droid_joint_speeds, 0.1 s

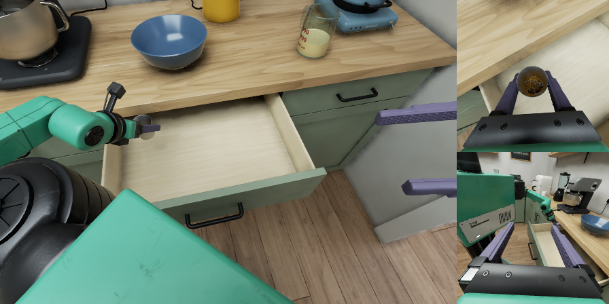R joints 45 44 -33 97 -40 93 -67, 329 -52 1158, -49 85 -18, 87 50 0, 80. L joints 97 137 -116 125 -117 35 15, 325 446 877, 63 20 -75, 30 -95 0, 50. Torso joints 746. Camera 110 38 1365, 45 29 -84, 54 -84 0

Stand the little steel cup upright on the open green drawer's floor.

[-0.02, 0.01, 0.01, 0.02, 0.00, 0.00, -0.01, 0.00, 0.30, -0.38, -0.84, -0.43, -0.86, -0.45, 0.67, 0.50, 0.003]
